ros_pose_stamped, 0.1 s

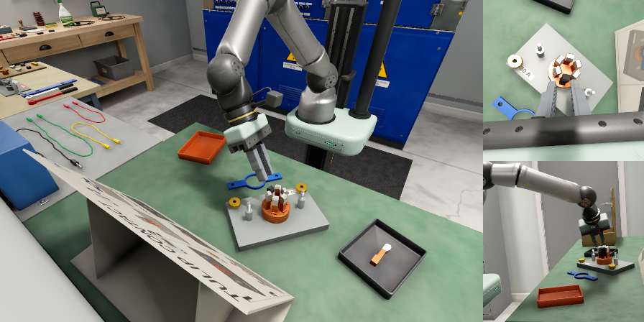R 625 113 119, 10 52 -85, 98 11 19, 19. Camera 993 332 486, -63 -48 -62, -59 80 -2
pose: {position: {x: 0.6248, y: 0.1134, z: 0.1187}, orientation: {x: -0.623, y: -0.733, z: -0.240, w: 0.133}}
gripper: {position: 0.0193}

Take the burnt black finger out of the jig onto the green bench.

pose: {position: {x: 0.6291, y: 0.1177, z: 0.1203}, orientation: {x: -0.697, y: -0.652, z: -0.235, w: 0.185}}
